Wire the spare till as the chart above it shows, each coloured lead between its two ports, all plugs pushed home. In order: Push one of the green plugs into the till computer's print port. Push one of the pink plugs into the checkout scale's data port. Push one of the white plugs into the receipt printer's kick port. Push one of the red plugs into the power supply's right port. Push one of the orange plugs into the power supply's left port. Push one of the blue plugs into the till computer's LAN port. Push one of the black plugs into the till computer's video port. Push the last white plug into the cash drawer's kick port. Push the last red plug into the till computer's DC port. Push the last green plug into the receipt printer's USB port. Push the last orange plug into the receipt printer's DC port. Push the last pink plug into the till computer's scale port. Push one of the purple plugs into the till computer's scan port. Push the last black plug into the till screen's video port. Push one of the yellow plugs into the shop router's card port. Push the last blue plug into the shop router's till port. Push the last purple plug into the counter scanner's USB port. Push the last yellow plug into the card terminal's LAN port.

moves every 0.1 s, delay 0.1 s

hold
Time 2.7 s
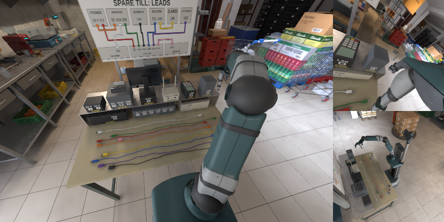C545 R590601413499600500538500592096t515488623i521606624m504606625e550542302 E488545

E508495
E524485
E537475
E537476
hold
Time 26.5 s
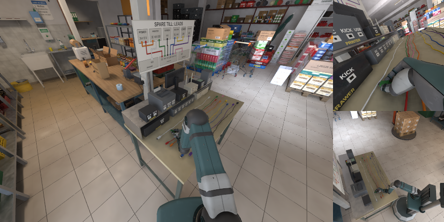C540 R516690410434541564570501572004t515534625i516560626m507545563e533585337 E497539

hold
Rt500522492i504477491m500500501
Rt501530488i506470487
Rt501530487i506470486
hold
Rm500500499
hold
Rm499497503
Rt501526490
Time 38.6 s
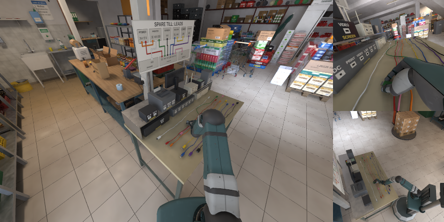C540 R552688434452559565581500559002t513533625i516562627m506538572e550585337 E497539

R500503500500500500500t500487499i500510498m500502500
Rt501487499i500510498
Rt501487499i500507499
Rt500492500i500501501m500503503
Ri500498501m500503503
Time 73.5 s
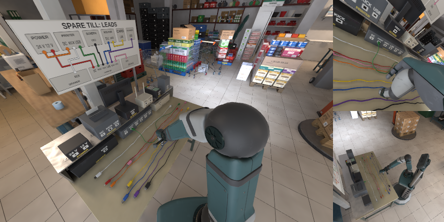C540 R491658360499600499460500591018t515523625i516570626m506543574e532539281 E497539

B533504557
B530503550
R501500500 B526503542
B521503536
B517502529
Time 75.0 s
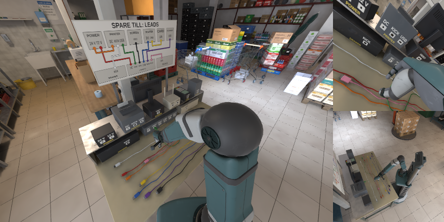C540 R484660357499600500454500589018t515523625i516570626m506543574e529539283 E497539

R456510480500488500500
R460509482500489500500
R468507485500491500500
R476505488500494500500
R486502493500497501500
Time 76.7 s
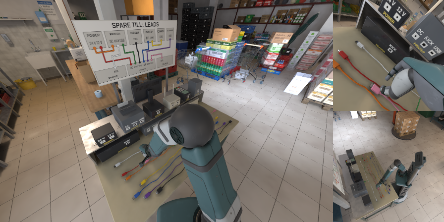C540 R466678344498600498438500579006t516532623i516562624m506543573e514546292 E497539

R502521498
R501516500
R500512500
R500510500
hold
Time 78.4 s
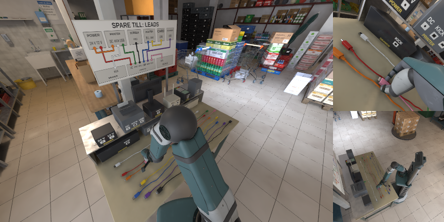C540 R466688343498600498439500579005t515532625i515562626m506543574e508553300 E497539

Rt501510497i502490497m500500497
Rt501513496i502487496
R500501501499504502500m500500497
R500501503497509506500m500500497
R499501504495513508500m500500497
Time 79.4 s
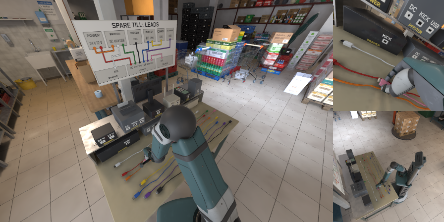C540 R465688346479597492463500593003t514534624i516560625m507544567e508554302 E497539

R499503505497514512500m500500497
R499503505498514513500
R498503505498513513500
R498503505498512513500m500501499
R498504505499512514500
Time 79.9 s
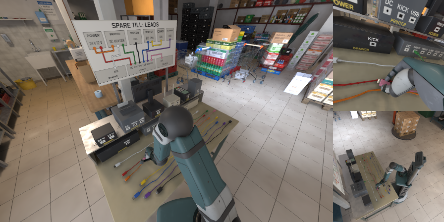C540 R464688348457590494487500599003t514534624i516560625m507544563e507557305 E497539

R499504505500512515500
R499504505500511515500
R498505506501510516500
R497505506502509516500
R497505506502508517500
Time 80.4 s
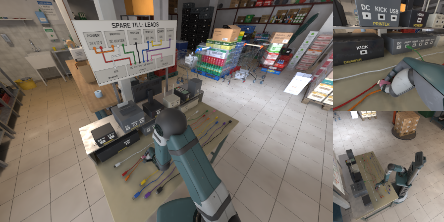C540 R462689351435576505507500600004t515534624i516560625m507545563e503563311 E497539

R497505506502508517500
R497505507503507517500
R496506507503506518500
R496505507503506518500
R497504505503504514500
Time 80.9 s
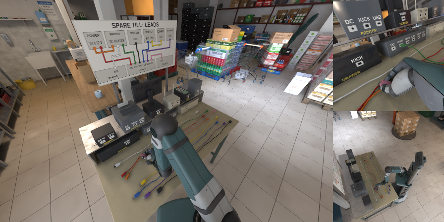C540 R460689354417552518521500598004t517534624i516560625m507545563e498576318 E497539

R499503503502502508500
hold
hold
hold
hold
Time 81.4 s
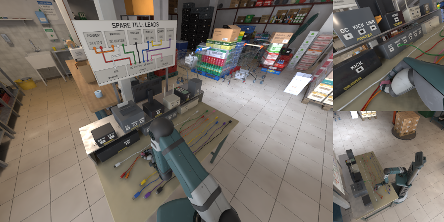C540 R459689355411540522524501597004t517533624i516560625m507545563e496583321 E497539

Rt500519493i503482493m500500501
Rt501526490i504475489
Rt502527489
Ri504475488
Rm500500499
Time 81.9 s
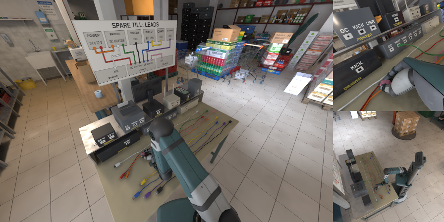C540 R459690355411540522524501597003t517534624i519560625m507545564e496583321 E497539

Ri502474488
Rm499497503
hold
hold
Rm500498503
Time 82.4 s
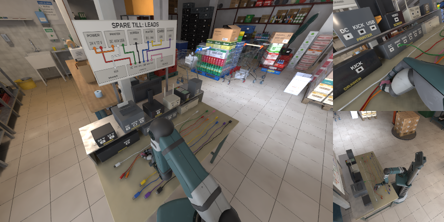C540 R459689355411540522524500597002t517534624i516560625m506542565e496583321 E497539

Rt501526489m500497503
hold
Rm500498503
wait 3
R500494500
R500487500
R500478500
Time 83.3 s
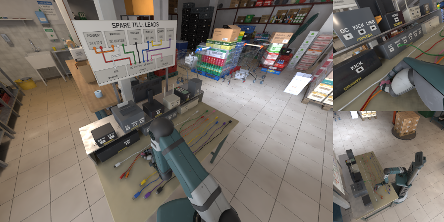C540 R459689355411540522524501597000t516534624i516560625m506538571e496582321 E497539

R502471501
R511466506500502499500
R521463512500505498500
R532468519500507496500
R539476523500509495500
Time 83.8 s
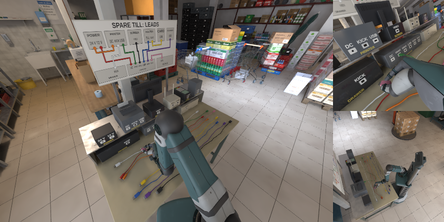C540 R463673358413541525528500596000t515534624i516560625m506538571e504566314 E497539

R543483526500510496500
R546486527500511496500
R547487527499511495500
R547487527499511495500
R547487528499511496500
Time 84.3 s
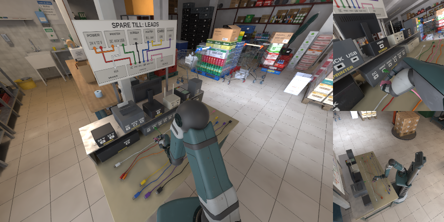C540 R486664371422549540545498589000t515534624i516560625m506538571e521555310 E497539

R546487528499511496500
R547488528498510496500
R547488528498510496500
R547490530498510496500
R546494532499510497500
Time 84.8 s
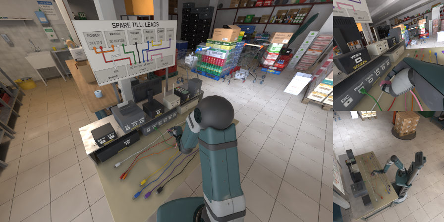C540 R510657386435555552561497580000t515534624i516560625m506538571e533549306 E497539

R545498534499509498500
R543503536499508498500
R541508538499508498500
R539511539500507498500
R538513539500507499500
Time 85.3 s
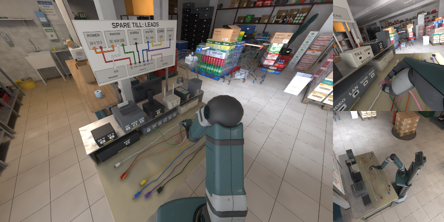C540 R532657405446559560572496569000t515534624i516560625m506538571e541552311 E497539

R537515539500506499500
R537516540500506500500
R536516540500506500500
R536516540501505500500
R536516539501505500500
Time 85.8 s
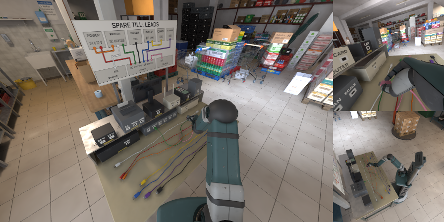C540 R551665426453560565579496561000t515534624i516560625m506538571e549564324 E497539

R536516540500505501500
R534517541500505501500
R530517543501504501500
R523516544501503502500
R509514540
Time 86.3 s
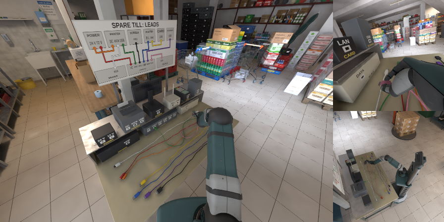C540 R568673448458559569584497554000t515534624i516560625m506538571e556583335 E497539

R497511533501499501500
R490507525501499501500
R488505519501498501500
R489504513
R492503509
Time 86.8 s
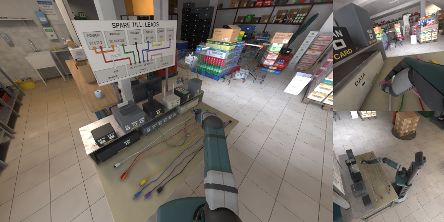C540 R567678464456557569584499555000t515534624i516560625m506538571e555599341 E497539

R496501505
R499501501500500500500
R500500500
hold
hold
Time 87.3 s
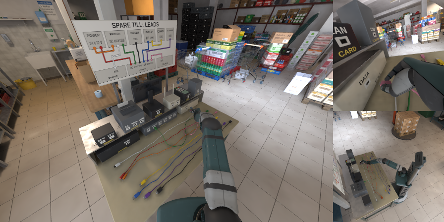C540 R565679467455557569583499556000t515534624i516560625m506538571e555602342 E497539

R493500507501500502500
R486499514503499503500
R486500515
R490500512501499501500
R494500508
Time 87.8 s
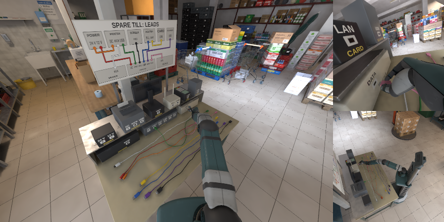C540 R561679472453554570583499556000t515534624i516560625m506538571e553607343 E497539

R496499506
R497500504
R497500503500500500500
R496500503
R495501504500499500500
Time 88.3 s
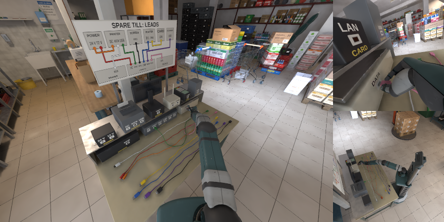C540 R559679475452554569582500557000t515534624i516560625m506538571e552611344 E497539

R495501504
R494502504
hold
hold
R494502503
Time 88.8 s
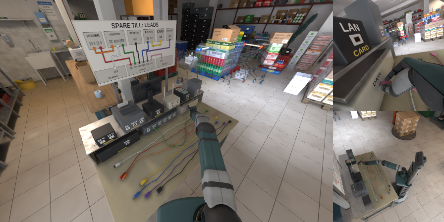C539 R558679476451554569582500557000t514535624i516560625m506538571e551612344 E497539

hold
hold
hold
R502502500
R508503498500501499500
R507502499
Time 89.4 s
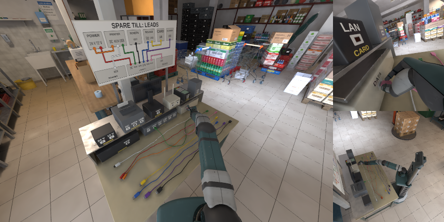C540 R558679475452554569582500557000t515535624i516560625m506538571e551612344 E497539

hold
R504500501
R503501502
R503502502
R502503501
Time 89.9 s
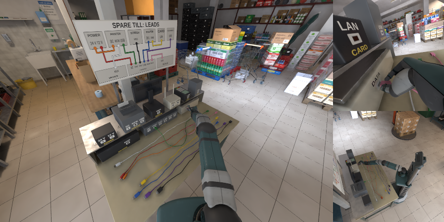C540 R560679475452554569582499557000t515534624i516559625m506538571e552613344 E497539

R501503499
R499502498
R498500498500500500500
R498498498
R500497499
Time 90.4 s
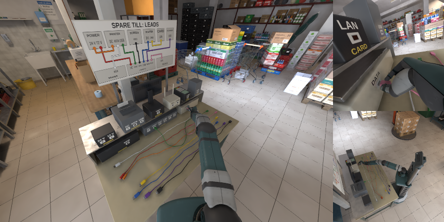C540 R558680475452553569582500557000t516534624i516560625m506538571e552612344 E497539

R501497501
R502497503
R503499503
R503501503
R502503502
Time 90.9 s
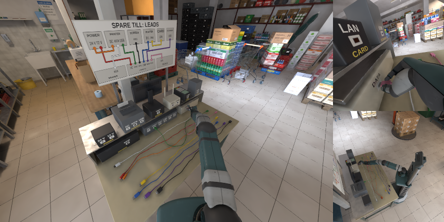C540 R559678475452554569582500557000t514534624i516560625m506538571e552612344 E497539

R501503501
R499502500
R497501501
R496501503
R495502504
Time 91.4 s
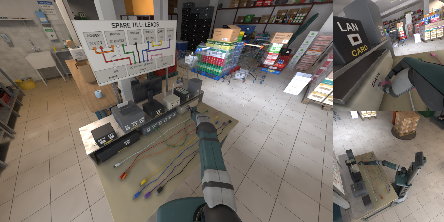C540 R559679475452554569582500557000t513535624i516560625m506538571e552612344 E497539

R494502504500499500500
R494502504
hold
R494501504
hold
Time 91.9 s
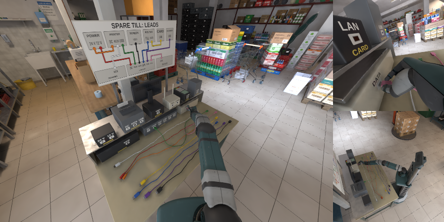C539 R558679476452554569582500557000t512535623i516560625m506538571e551613344 E497539

hold
hold
R500502499500500500500
R506501495500501500500
R508501493
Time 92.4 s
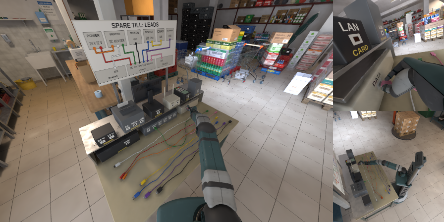C540 R559679475452553569582500557000t513535624i516560625m506538571e552612344 E497539

R508500490500501499500
R512499485500502499500
R515499481
R511498486
hold
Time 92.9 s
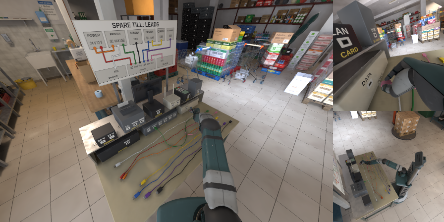C540 R565679468454554571584499555000t513535624i516560625m506538571e554604342 E497539

R500500500500500500500
R499500500
R498500500
hold
hold
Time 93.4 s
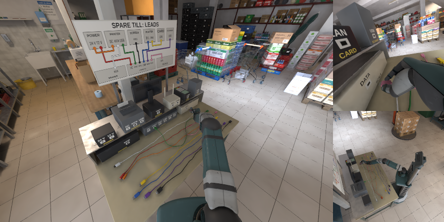C540 R565679467454554571584499555000t513535624i516560625m506538571e554602342 E497539

hold
R495499509498500502500
R489499517496500504500
R488500517496499503500
R491500512
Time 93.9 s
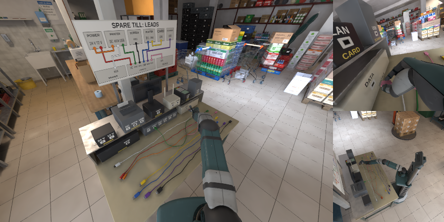C540 R562679472452555569583504555000t513535624i516560625m506538571e553606342 E497539

R494499508500499501500
R496500505
R497500504
R497500503
R496500503
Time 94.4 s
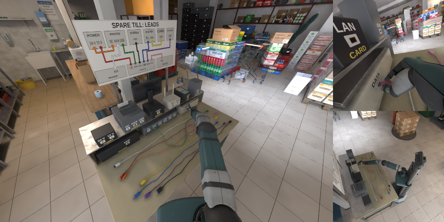C540 R559679475451555568583505556000t513535623i516560625m506538571e552612344 E497539

R495501504
R494502504500499500500
R493502504
R493502504
hold
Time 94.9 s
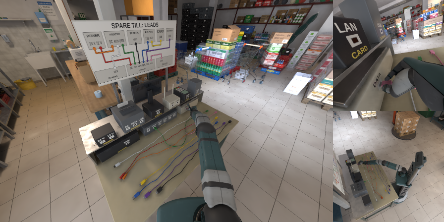C539 R557679476451555568583505556000t512535623i516560625m506538571e551613344 E497539

R493502504
hold
hold
R500504501
R507505499500501499500
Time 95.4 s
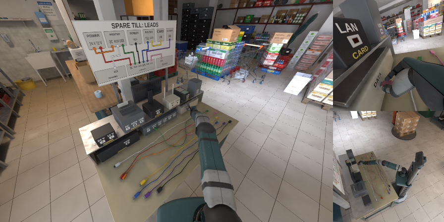C539 R557678476451555568583506556000t512535623i516560625m506538571e551613344 E497539

R507504500
R505502501
R503501503
hold
R501503502
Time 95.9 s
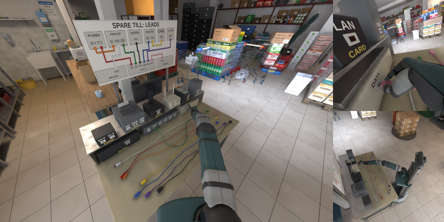C540 R560679476451555568583505556000t511535623i517559625m506538571e552613344 E497539

R500503501
R499503500
R498502499500500500500
R496500499
R497498499
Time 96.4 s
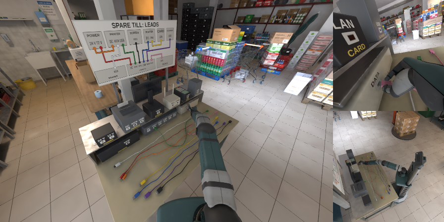C540 R559680476451555568583505556000t511535623i517560625m506538571e552614344 E497539

R498497500500500500500
R500497501
R502498502
R503499503
R503501503
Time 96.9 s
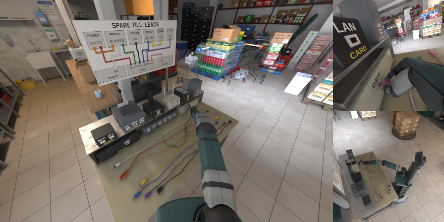C540 R559679476451555568583505556000t510535623i517559625m506538571e552612344 E497539

R502503503
R500503501
R498502500
R497501501
R496501503
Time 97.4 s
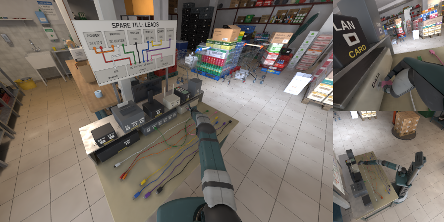C540 R559679476451555568583505556000t510535623i517560625m506538571e552614344 E497539

R494501504500499500500
R492501504
hold
hold
R493502503
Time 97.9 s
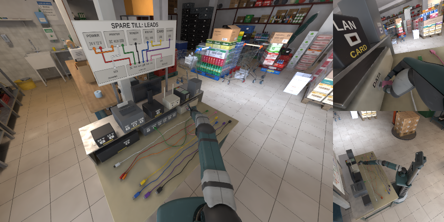C539 R558679477451555568583505556000t509536623i516560625m506538571e551614344 E497539

hold
hold
hold
R500501499
R506501495500501499500
R508501493
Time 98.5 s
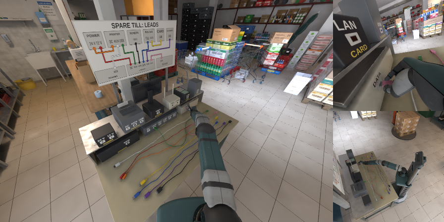C540 R558679476451555568583505556000t509536623i516560625m506538571e551613344 E497539

R509500490500501500500
R514499485500502500500
R517497481500502499500
R511497486
R503499494
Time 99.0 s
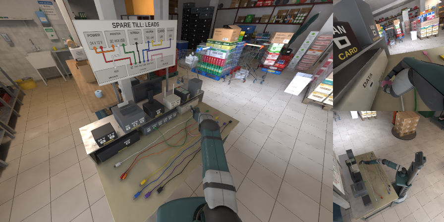C540 R565679469453555569584504553000t510535623i516560625m506538571e554604342 E497539

R499500500500500500500
hold
R499500500
hold
hold
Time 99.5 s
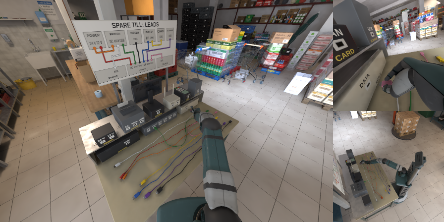C540 R565679468454555569584504553000t510535623i516560625m506538571e554603342 E497539

hold
R504496495
R508492490500501500500
R513488485500502500500
R516486480500503500500
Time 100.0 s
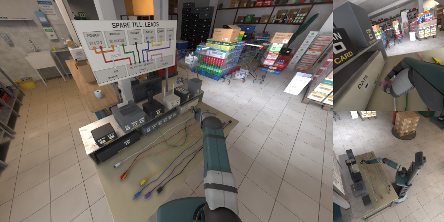C540 R567677465455555570585504552000t510535623i516560625m506538571e555600341 E497539

R520482473500503500500
R521480465500504500500
R511485457499502499500
R496494452499500498500
R482503453499498498500
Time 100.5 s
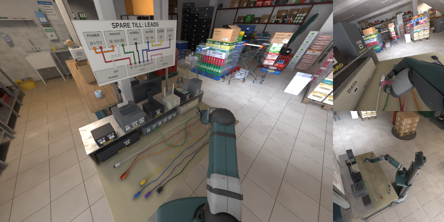C540 R575668447459556572588503548000t510535623i516560625m506538571e558581334 E497539

R474509455499496498500
R470512456499495498500
R468513456499495499500
R468514456499495499500
R469516458499495499500
